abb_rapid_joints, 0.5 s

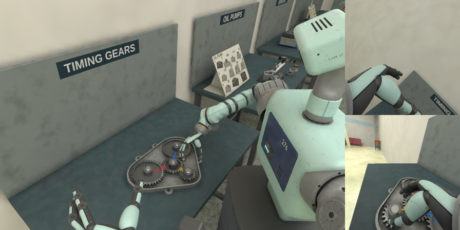R joints -26 64 -5 132 83 -41 34, 274 -250 103, -9 59 -81, 99 15 0, 56, tips 12 5 105, 20 73 106, 5 74 105. L joints 23 94 -11 122 106 -5 87, 463 238 496, 25 -97 3, -97 -25 1, 81, tips 13 10 103, 18 -89 104, 3 -89 105. Torso joints 356. Camera 366 483 805, 0 -83 -55, -100 -1 2
T_ROB_R: MoveAbsJ [-25.6,63.8,-5.0,131.8,82.6,-40.5,34.4], vmax, fine, tool0;
T_ROB_R: g_MoveTo 55.9;
T_ROB_R: Set_thumb [12.5,5.1,104.6];
T_ROB_R: Set_index [20.0,73.5,105.6];
T_ROB_R: Set_middle [5.2,73.6,105.2];
T_ROB_L: MoveAbsJ [23.3,94.2,-11.2,121.9,105.8,-4.7,87.1], vmax, fine, tool0;
T_ROB_L: g_MoveTo 80.6;
T_ROB_L: Set_thumb [12.7,10.3,103.3];
T_ROB_L: Set_index [17.8,-89.0,104.3];
T_ROB_L: Set_middle [3.4,-89.5,105.3];
Set_torso [356.5];

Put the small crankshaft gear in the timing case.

T_ROB_R: MoveAbsJ [-45.8,67.0,16.6,126.7,128.6,-56.4,-9.3], vmax, fine, tool0;
T_ROB_R: g_MoveTo 56.6;
T_ROB_R: Set_thumb [12.6,4.5,104.6];
T_ROB_R: Set_index [19.9,74.0,105.6];
T_ROB_R: Set_middle [5.2,73.9,105.8];
T_ROB_L: MoveAbsJ [23.4,94.2,-11.4,121.9,105.7,-4.7,87.1], vmax, fine, tool0;
